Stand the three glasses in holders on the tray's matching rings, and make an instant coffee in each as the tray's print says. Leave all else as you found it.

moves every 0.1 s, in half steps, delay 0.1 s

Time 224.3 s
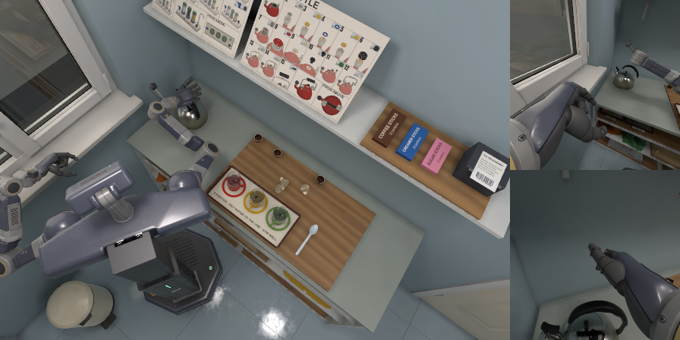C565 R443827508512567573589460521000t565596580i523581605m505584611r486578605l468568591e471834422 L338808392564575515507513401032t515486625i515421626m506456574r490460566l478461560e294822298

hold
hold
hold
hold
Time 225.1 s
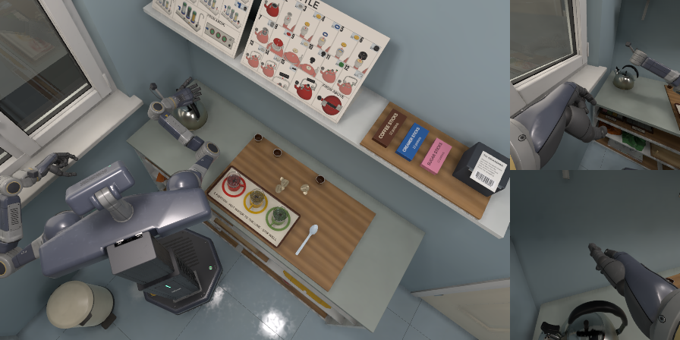C565 R443827508512567573589460521000t565596580i523581605m505584611r486578605l468568591e471834422 L338808392564575515507513401032t515486625i515421626m506456574r490460566l478461560e294822298

hold
hold
hold
hold
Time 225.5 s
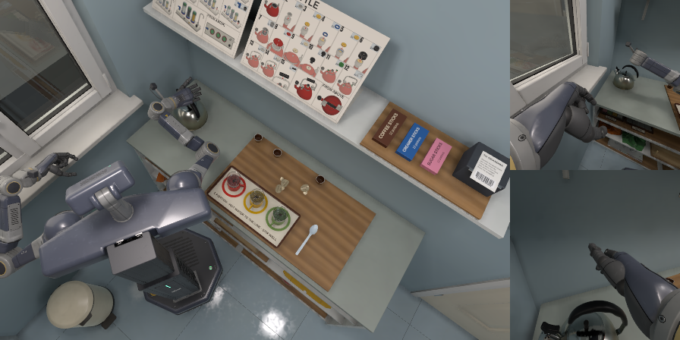C565 R443827508512567573589460521000t565596580i523581605m505584611r486578605l468568591e471834422 L338808392564575515507513401032t515486625i515421626m506456574r490460566l478461560e294822298

hold
hold
hold
hold
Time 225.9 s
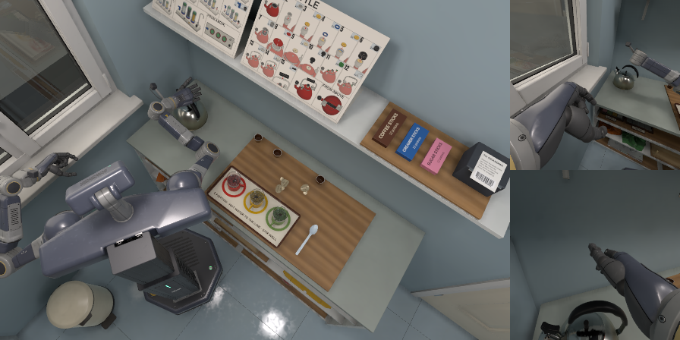C565 R443827508512567573589460521000t565596580i523581605m505584611r486578605l468568591e471834422 L338808392564575515507513401032t515486625i515421626m506456574r490460566l478461560e294822298

hold
hold
hold
hold
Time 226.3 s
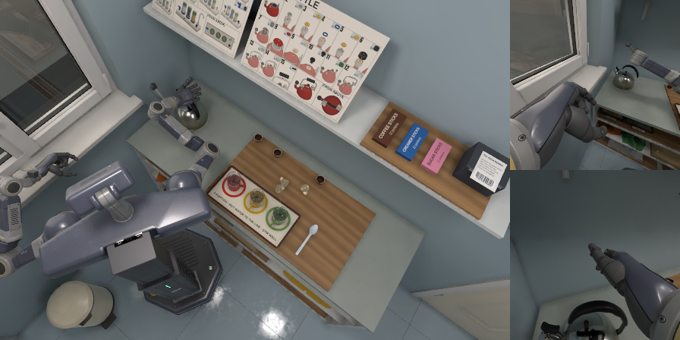C565 R443827508512567573589460521000t565596580i523581605m505584611r486578605l468568591e471834422 L338808392564575515507513401032t515486625i515421626m506456574r490460566l478461560e294822298

R502494496500498500500 L498500495500498500500
R503472484497484501500 L482500473500492500500
R507446468495468502500e547496490 L460498449500484500500
R507436453492456503500e564496482 L445498426500478500500
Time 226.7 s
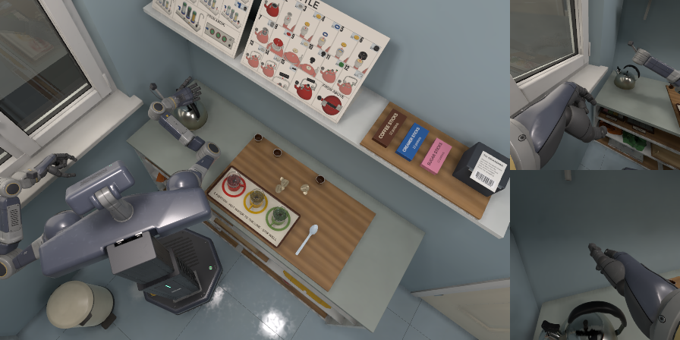C565 R443825507509568573588461526000t565596580i523581605m505584611r486578605l468568591e474834422 L336809390564575517510513401032t515486625i515421626m506456574r490460566l478461560e295823295

R508440446492448503500e567502472 L433498414500472500500e557548443
R507460445490444502500e564514460 L427500411500470500500e558572481
R506482447490442502500e561520452 L428500414499472502500e548574510
R505494449490442502500e558522446 L435502424497474501500e535552510
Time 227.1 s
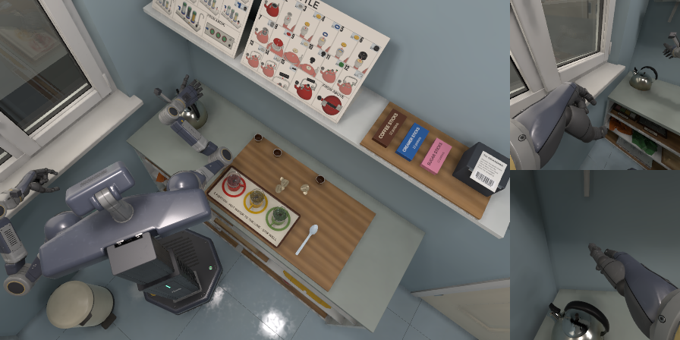C565 R443813496481572566572465560000t565596580i523581605m505584611r486578605l468568591e488835415 L321808373559575530530514406032t515486625i515421626m506456574r490460566l478461560e307834283

R505498449490442502500e551520445 L446502434498478499500e525530503
R506498447492442503500e545516448 L459500447500484500500e515516505
R506498447490442502500 L469500463499488502500e505508503
R505498449489442504500 L485500481
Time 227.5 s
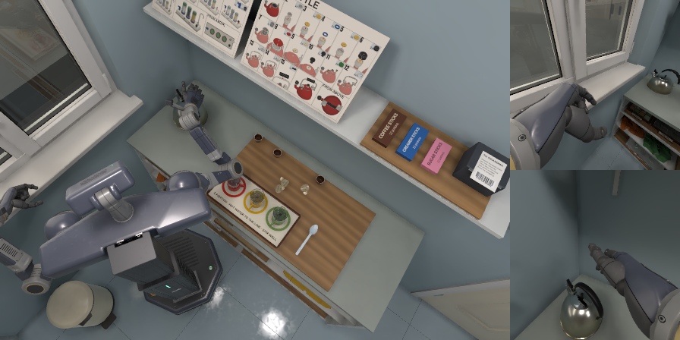C565 R443813484454576546539471587000t565596580i523581605m505584611r486578605l468568591e500839403 L308808359553575540546514412032t515486625i515421626m506456574r490460566l478461560e314842285

R504500451489442504500
R502500450490442502500
R500500449490442502500
R500506449489442504500
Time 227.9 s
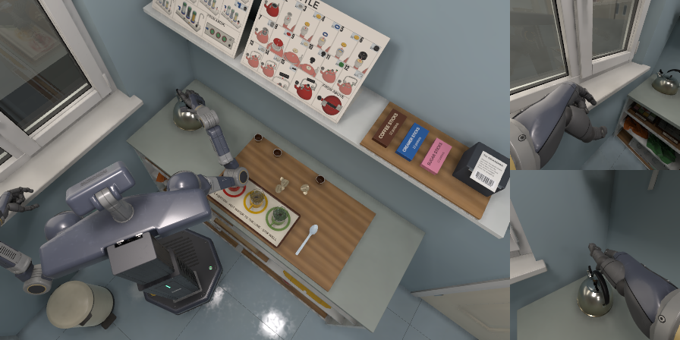C565 R443812472439578516498478597000t565596580i523581605m505584611r486578605l468568591e505839397 L306809357551576540548514413032t515486625i515421626m506456574r490460566l478461560e314843285

R499512451490444502500
R499518455490448502500
R498522459492454503500
R498520468495466502500e499498502
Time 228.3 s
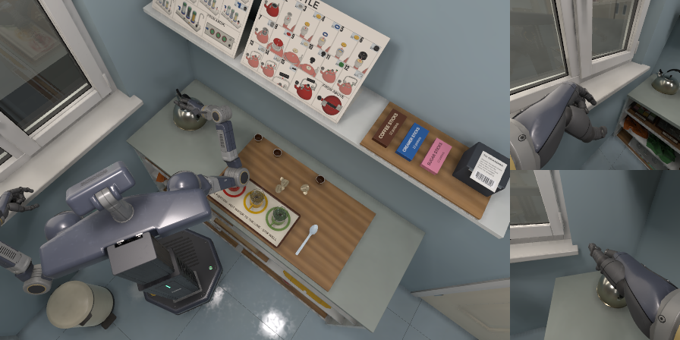C565 R443815460437576484458484589000t564596580i523581605m505584611r486578605l468568591e506839397 L306809357551576540548514413032t515486625i515421626m506456574r490460566l478461560e314843285

R500516478496476500500
R502508487
R500502496500496500500
hold
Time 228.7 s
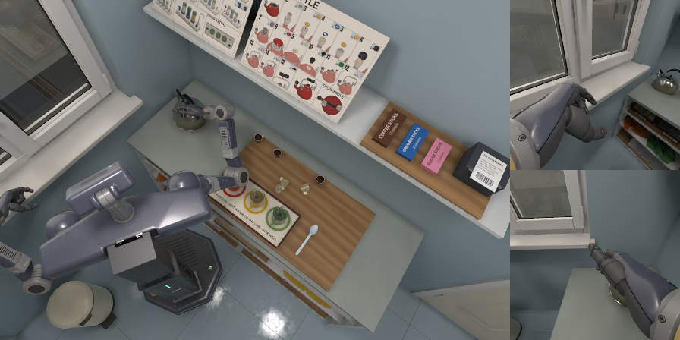C565 R443819454441575470442486580000t564596580i523581605m505584611r486578605l468568591e505839397 L306809357551576540548514413032t515486625i515421626m506456574r490460566l478461560e314843285

hold
hold
hold
R501500498
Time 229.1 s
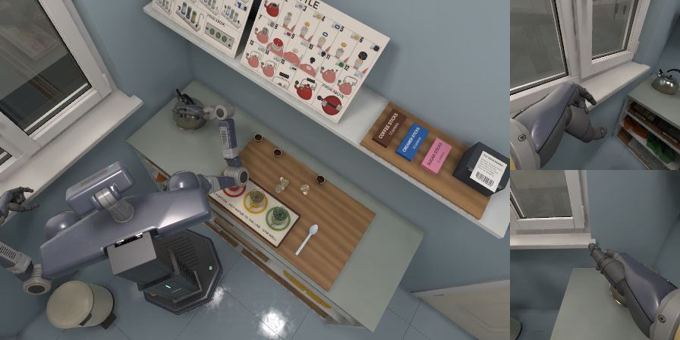C565 R443819455441575470441486580000t564596580i523581605m505584611r486578605l468568591e505839397 L306809357551576540548514413032t515486625i515421626m506456574r490460566l478461560e314843285

R499500497 L503500499
hold
hold
R501500498
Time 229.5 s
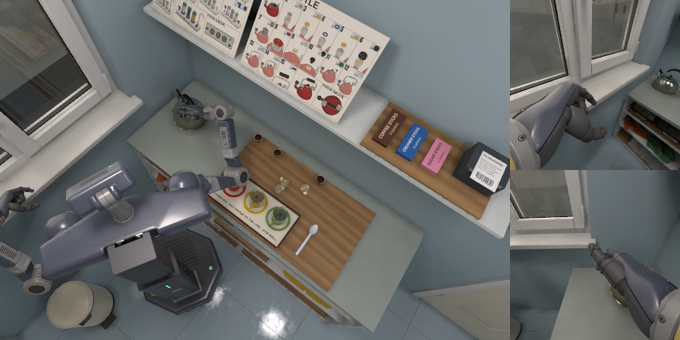C565 R442819454441575470441486580000t564596580i523581605m505584611r486578605l468568591e505839397 L307809357551576540548514413032t515486625i515421626m506456574r490460566l478461560e314843285

hold
hold
Rt507491506i500502507m500501502r500499500
Rt512464523i500510516m501506506r501489496l501496499
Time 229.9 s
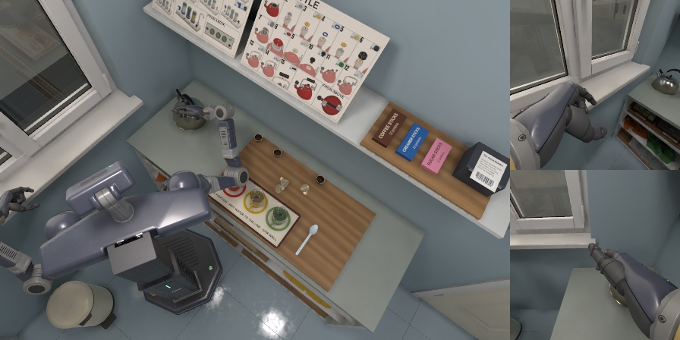C565 R442819454441575470441486580000t564596580i523581605m505584611r486578605l468568591e505839397 L307809357551576540548514413032t515486625i515421626m506456574r490460566l478461560e314843285

Rt496433540i500519519m501510510r502473485l503488496
Rt459412538i501521511m501517511r503466473l508475484
Rt442425523i500511504m501516508r502475469l508476475
Rt457454506i500502501r501488478l509484475
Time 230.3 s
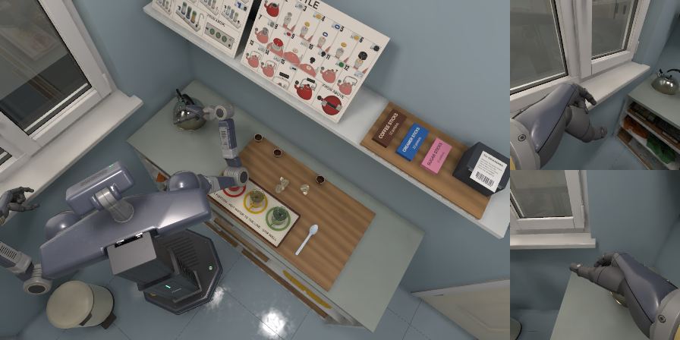C565 R442819454441575470441486580048t564535618i523601624m506595621r488553591l470555586e505839397 L306809357551576540548514413032t515486625i515421626m506456574r490460566l478461560e314843285

Rt480478497i500502500r501497490l506495486
Rt491492497r500499494l502499494
Rl501500497
Rr500499497 B499499496
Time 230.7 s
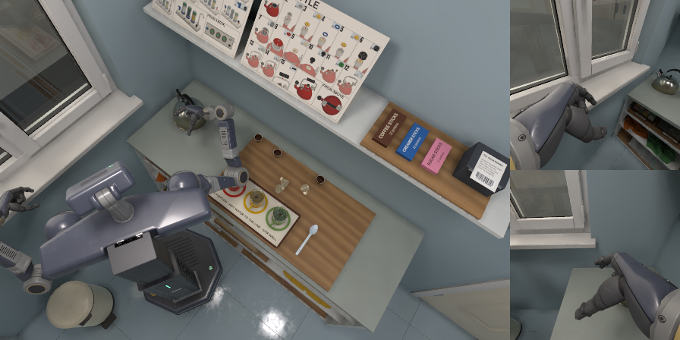C565 R442819454441575470441486580096t519488623i523606624m506606625r490541569l479539562e505839397 L306809357551576540548514413032t515486625i515421626m506456574r490460566l478461560e314843285

B496496485
B491491471
L505496498500500500500 B486487458
B483484446
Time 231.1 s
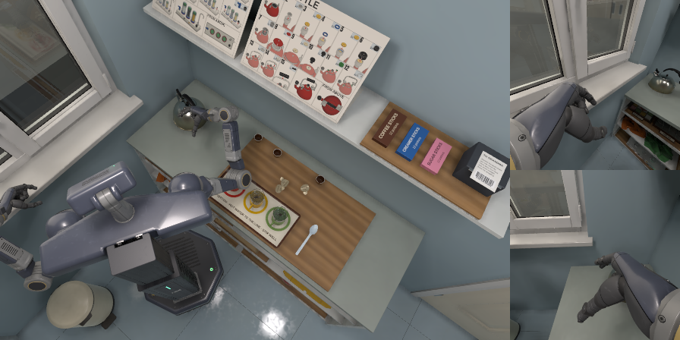C565 R450819452441576473445487582096t515488623i524606624m506606625r490540566l479539560e511839392 L310809361554575538544513411032t515486625i515421626m506456574r490460566l478461560e315843288

B481483437
B479481432
B477480430
B477481430
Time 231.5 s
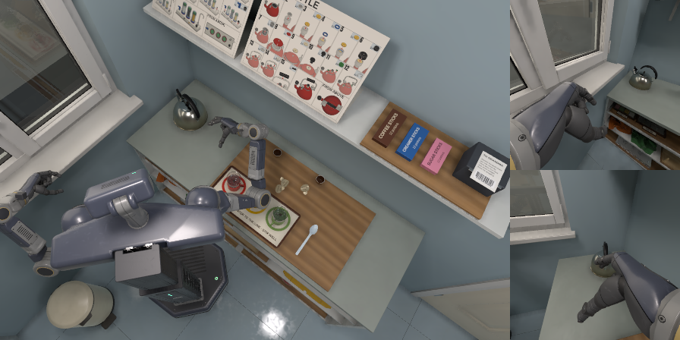C565 R485819438436575484462486591096t515488623i524606624m506606625r490540566l479539560e533839368 L330809375560576527527513405032t515486625i515421626m506456574r490460566l478461560e321842303

B479482434
B482483440
B485485449
L497502501 B488489461
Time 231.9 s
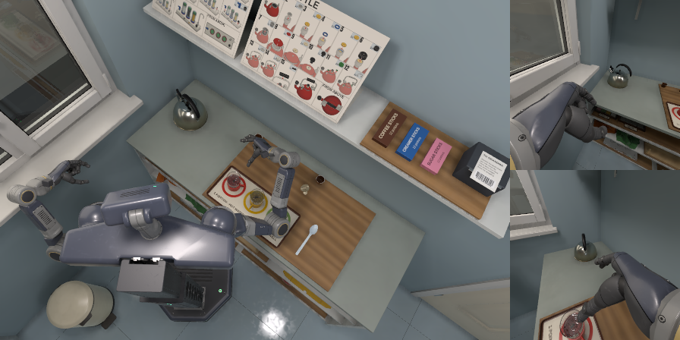C565 R519819415434575498481486597096t515488623i523606624m506606625r490540566l479539560e551839337 L354808385564576515506513401032t515486625i515421626m506456574r490460566l478461560e330842317

B492493474
B496497488
B499497492
B498493484
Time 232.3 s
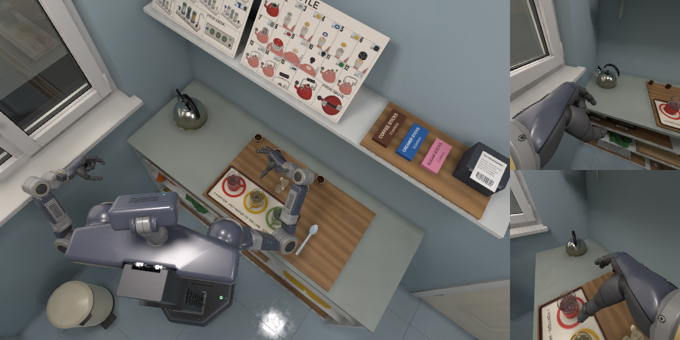C565 R532819404434575504490486598096t515488623i524606624m506606625r490540566l479539560e556839323 L365808388565576509498513401032t515486625i515421626m506456574r490460566l478461560e335843322

B496487469
B495482455
B493477444
B492474436
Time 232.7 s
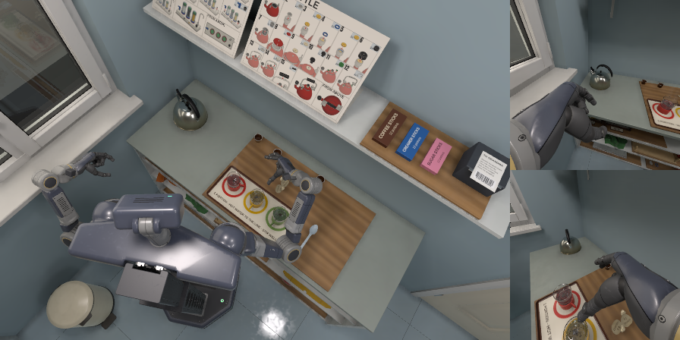C565 R544819394435576509498486599096t515488623i524606624m506606625r490540566l479539560e563839311 L377809393566575503489513401032t515486625i515421626m506456574r490460566l478461560e342843330

B491472431
B491472429
B490473431
B491474435
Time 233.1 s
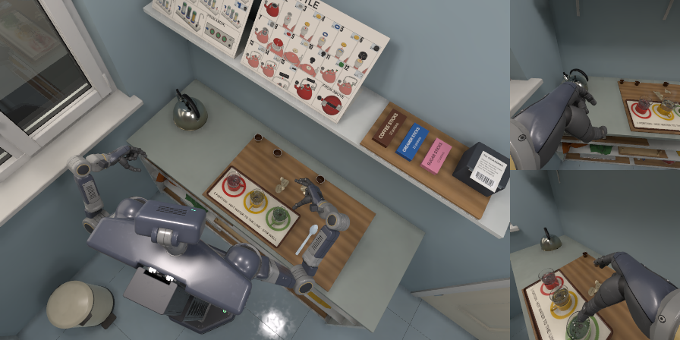C565 R573819365438575523519486597096t515488623i523606624m506606625r490540566l479539560e573839280 L409809399565576489469513406032t515486625i515421626m506456574r490460566l478461560e361843344

B493477441
B494481451
B495485463
B497490477
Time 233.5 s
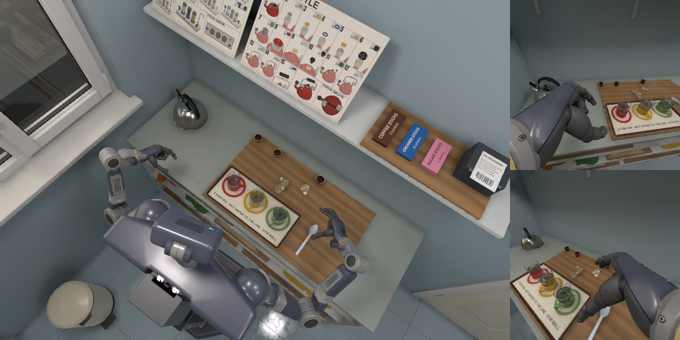C565 R592819334443575534537486592096t515488623i523606624m506606625r490540566l479539560e577839251 L437808397561576478452513413032t515486625i515421626m506456574r490460566l478461560e380843353

hold
R495498502
hold
hold
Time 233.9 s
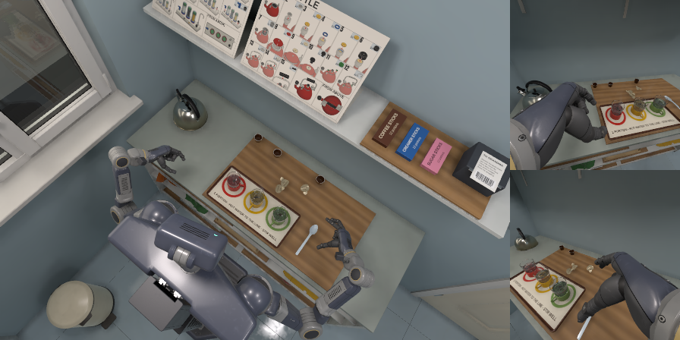C565 R596819327445575536540486590096t515488623i523606624m506606625r490540566l479539560e577839244 L443809396560576475449513415032t515486625i515421626m506456574r490460566l478461560e384843354

hold
hold
hold
R473508518497504496500t500505502i500495501m500495500 L512522512513502500500
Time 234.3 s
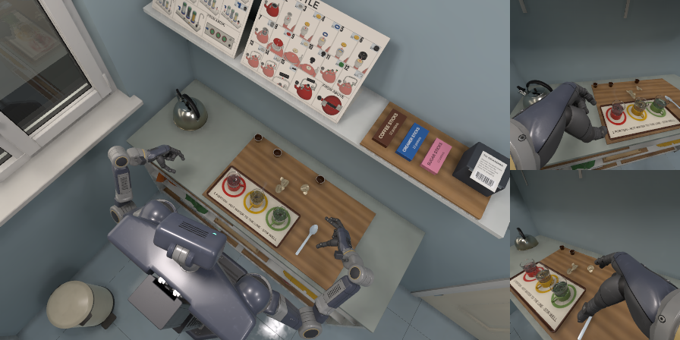C565 R595819327445575536540486591096t515488623i524606624m506606625r490540566l479539560e577839244 L443809397561576475449513415032t515486625i515421626m506456574r490460566l478461560e384843354

R447520541494506490500 L526548528529504501500
R427528558491508487500m500499500 L536566540538504500500e580574486
R417532566487512485500t500508502i500497501m500497501r500500499l500500499 L542576547546506502500e603582476
R411536568488512483500t499501500i500499500m500498500l501500500 L546582547550506502500e619578462
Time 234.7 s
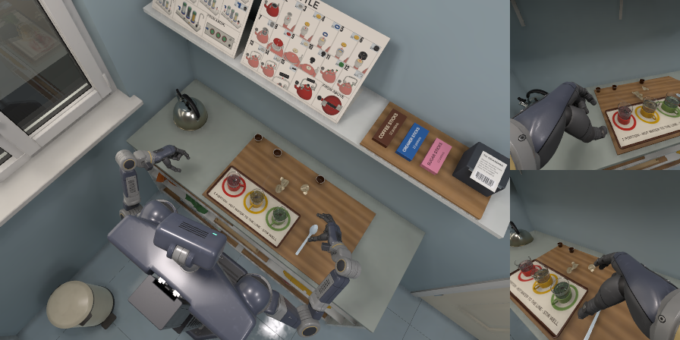C565 R586823335451580534543488589094t516493625i523601625m506602625r490540566l479539560e575842247 L448818403560579488447528420032t515486625i515421626m506456574r490460566l478461560e394853352

R409536569488512483500t500505501i500496501m500495500l500500499 L546584547550506502500e617564446
R409536569488512483500t500510502i500493501m500493500r500500497l500500498 L546586547550506502500e604546437
R410534570490512484500t500497499i500501500m500501500r500500501l500500501 L544584546550504502500e588532438
R410536570490512484500r500500501 L540576542544504501500
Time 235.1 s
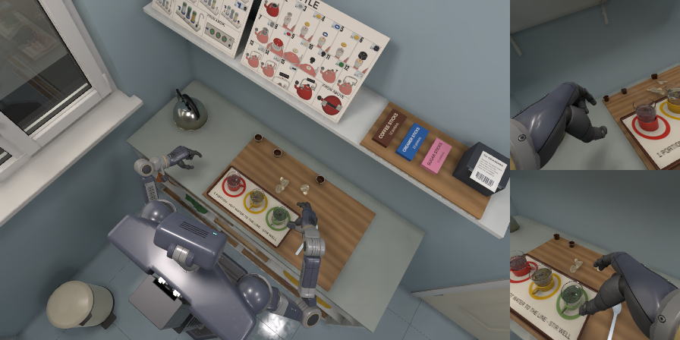C565 R566832351465589530550491586084t515499626i523597626m506598625r490540565l478539558e577843256 L459837415559579515442555439032t515486625i515421626m506456574r490460566l478461560e419867341

R410536570488512483500 L534564536538504500500
R412534571488512483500 L524548527530504501500
R413534569490514484500e493468628 L515534519521502502500
R418532563492512485500e483468618 L506516510511500501500
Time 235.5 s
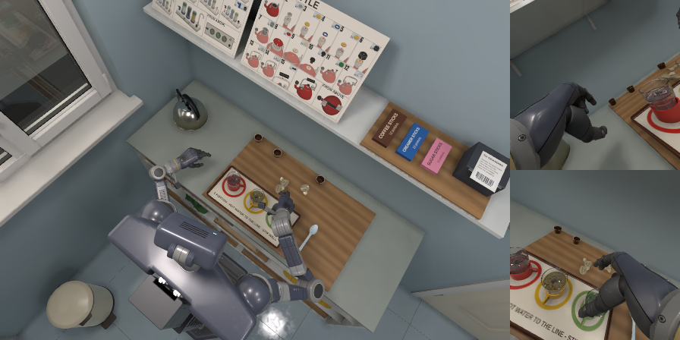C565 R547840367479595524556492582092t515493624i523600626m506600625r490540566l478539560e581838279 L467851424560572535440569459032t515486625i515421626m506456574r490460566l478461560e431870333

R432526554491508487500
R448520539494506490500
R464514525496506494500
R483506512 L500498496
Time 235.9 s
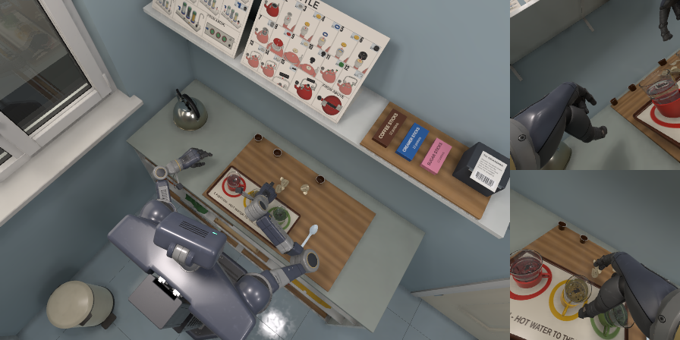C565 R533847379490598518561491579092t515493624i523600626m506601625r490540566l478539560e575832302 L468854426560571538440571462032t515486625i515421626m506456574r490460566l478461560e432870332

hold
hold
hold
hold
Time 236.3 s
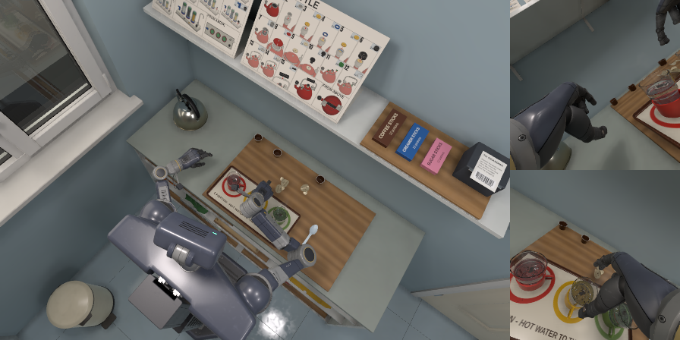C565 R531848381491598518562491578092t515493624i523600626m506601625r490540566l478539560e573832305 L468854425560571538440571462032t515486625i515421626m506456574r490460566l478461560e432870332

hold
hold
hold
hold
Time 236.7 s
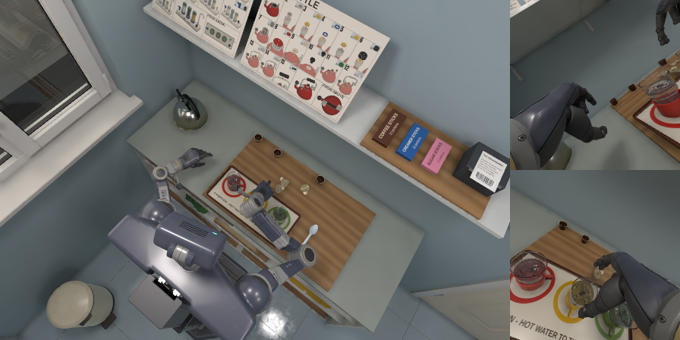C565 R531848381491598518562491578092t515493624i523600626m506601625r490540566l478539560e573832305 L468854425560571538440571462032t515486625i515421626m506456574r490460566l478461560e432870332

hold
hold
hold
hold
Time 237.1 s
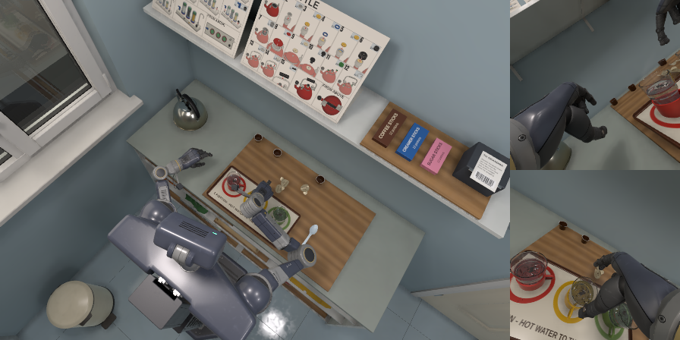C565 R531848381491598518562491578092t515493624i523600626m506601625r490540566l478539560e573832305 L468854425560571538440571462032t515486625i515421626m506456574r490460566l478461560e432870332

hold
hold
hold
hold
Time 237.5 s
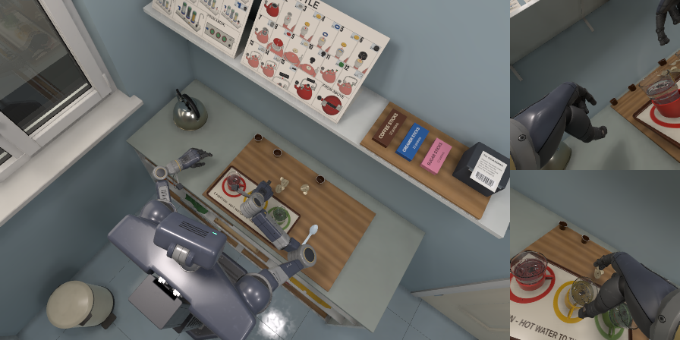C565 R531848381491598518562491578092t515493624i523600626m506601625r490540566l478539560e573832305 L468854425560571538440571462032t515486625i515421626m506456574r490460566l478461560e432870332

hold
hold
hold
hold
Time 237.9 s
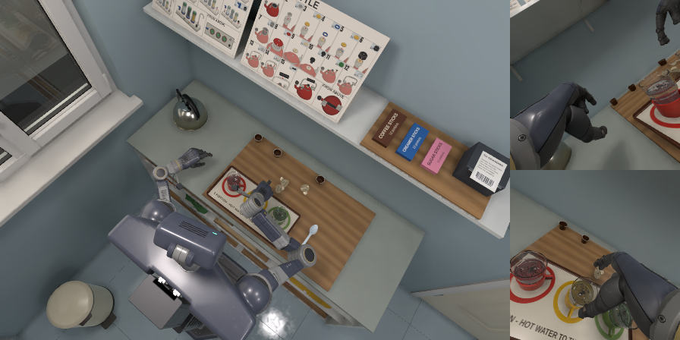C565 R531848381491598518562491578092t515493624i523600626m506601625r490540566l478539560e573832305 L468854425560571538440571462032t515486625i515421626m506456574r490460566l478461560e432870332

hold
hold
hold
hold
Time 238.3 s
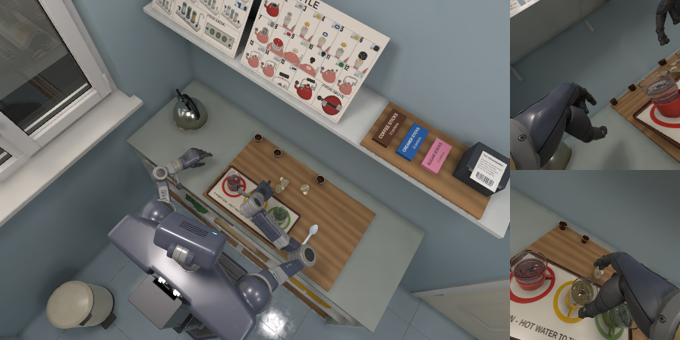C565 R531848381491598518562491578092t515493624i523600626m506601625r490540566l478539560e573832305 L468854425560571538440571462032t515486625i515421626m506456574r490460566l478461560e432870332

hold
hold
hold
hold
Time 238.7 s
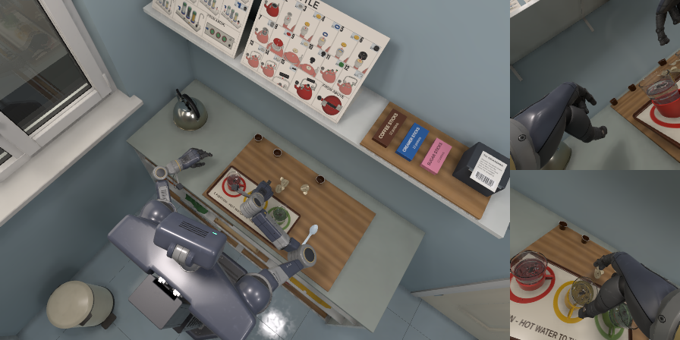C565 R531848381491598518562491578092t515493624i523600626m506601625r490540566l478539560e573832305 L468854425560571538440571462032t515486625i515421626m506456574r490460566l478461560e432870332

hold
hold
hold
hold
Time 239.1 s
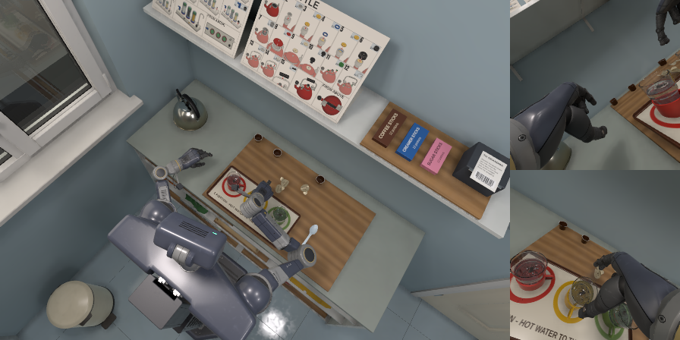C565 R531848381491598518562491578092t515493624i523600626m506601625r490540566l478539560e573832305 L468854425560571538440571462032t515486625i515421626m506456574r490460566l478461560e432870332

hold
hold
hold
hold
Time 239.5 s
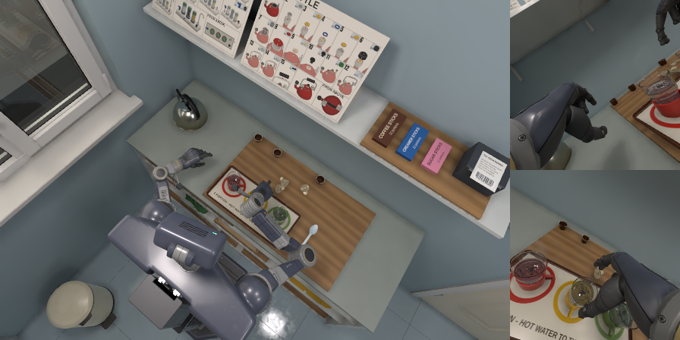C565 R531848381491598518562491578092t515493624i523600626m506601625r490540566l478539560e573832305 L468854425560571538440571462032t515486625i515421626m506456574r490460566l478461560e432870332

hold
R499520497
R498540499
R501552498e499520479
